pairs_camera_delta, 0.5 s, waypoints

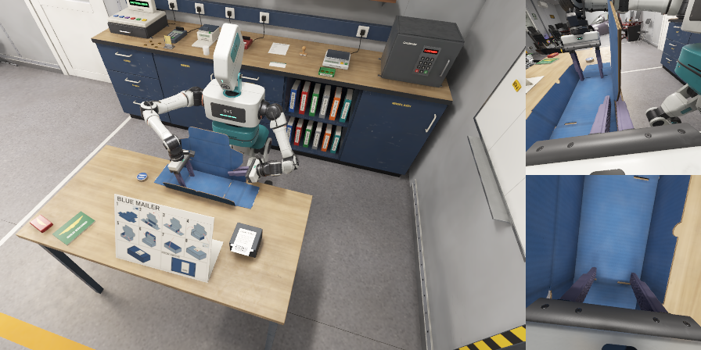R -400 30 1480, 10 69 71, -30 71 -64, 80. L -166 -16 1467, -88 5 46, 29 -72 63, 13. Base. Camera 1952, 3 -67 -75

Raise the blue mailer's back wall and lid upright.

R: position x=-1 y=+3 z=+5 rotation rx=+0.1 ry=+0.0 rz=-0.1 | L: position x=-26 y=-4 z=+3 rotation rx=+0.0 ry=+0.3 rz=+0.3 grip=-1 | base forward=+0 left=+0 turn_left=+0.0
